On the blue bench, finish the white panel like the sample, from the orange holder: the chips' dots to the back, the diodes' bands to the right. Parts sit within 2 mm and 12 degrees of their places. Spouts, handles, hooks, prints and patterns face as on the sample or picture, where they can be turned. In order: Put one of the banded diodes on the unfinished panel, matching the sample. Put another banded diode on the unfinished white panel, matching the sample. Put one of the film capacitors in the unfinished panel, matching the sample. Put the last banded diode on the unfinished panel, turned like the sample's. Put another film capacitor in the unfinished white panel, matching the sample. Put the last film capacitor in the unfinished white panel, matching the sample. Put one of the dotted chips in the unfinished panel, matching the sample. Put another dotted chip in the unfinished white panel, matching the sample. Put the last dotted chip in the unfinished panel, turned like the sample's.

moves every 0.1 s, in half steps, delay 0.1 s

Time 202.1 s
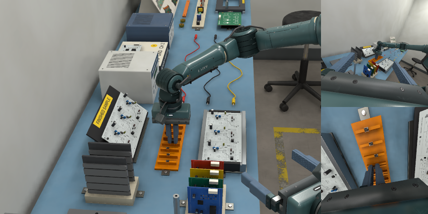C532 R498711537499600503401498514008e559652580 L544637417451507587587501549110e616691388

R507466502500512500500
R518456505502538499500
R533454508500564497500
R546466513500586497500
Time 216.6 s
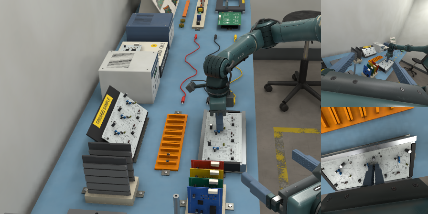C532 R535708545503600501514499599006e581656605 L544637417451507587587501549110e616691388

hold
R500502500
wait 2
R501500502500500497500
R501498502499500496500
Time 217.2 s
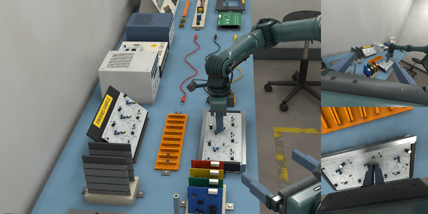C532 R535708546503600501514499599006e581656605 L544637417451507587587501549110e616691388

R500500500499500496500
hold
R500500497
R500500497
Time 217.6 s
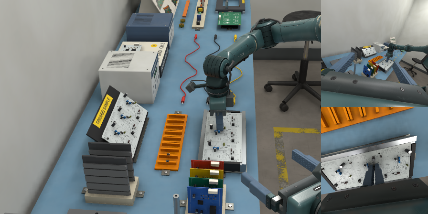C532 R535708546505600500514499599006e580656604 L544637417451507587587501549110e616691388

R500500497
hold
R497500500
R496500501
hold
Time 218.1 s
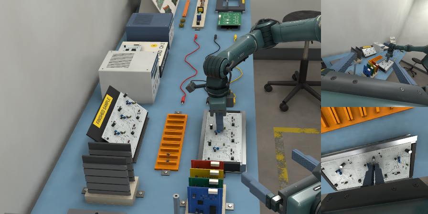C532 R535708545505600500514499599006e580656604 L544637417451507587587501549110e616691388

hold
R498502501501502504500
R500502500501502507500
hold
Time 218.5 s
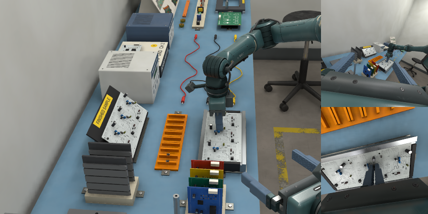C532 R535708545503600500514499599006e581656604 L544637417451507587587501549110e616691388

hold
hold
R500506500500500503506
R500508500501498504500
